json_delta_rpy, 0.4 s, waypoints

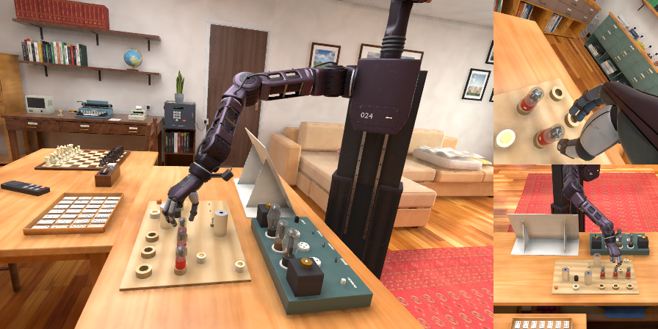R 588 -395 912, -1 1 -100, 90 -43 -1, 34, tips 13 16 104, 20 63 105, 5 63 105, -9 34 56, -18 33 50. Base. Camera 1074 27 1259, -85 -44 -28, -48 88 8

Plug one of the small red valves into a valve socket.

{"arm": {"position": {"x": 1.5, "y": 0.3, "z": -22.0}, "rotation": {"roll": -0.1, "pitch": -0.3, "yaw": -0.4}, "grip": 0.43, "thumb": {"thumb_x": 0.1, "thumb_y": -0.3, "thumb_z": 0.0}, "index": {"index_x": 0.0, "index_y": 0.2, "index_z": 0.0}, "middle": {"middle_x": 0.0, "middle_y": 0.2, "middle_z": 0.0}, "ring": {"ring_x": -0.1, "ring_y": 0.3, "ring_z": -0.6}, "little": {"little_x": 0.3, "little_y": 0.0, "little_z": 0.1}}, "base": {"forward": 0.0, "left": 0.1, "turn_left": 0.0}}
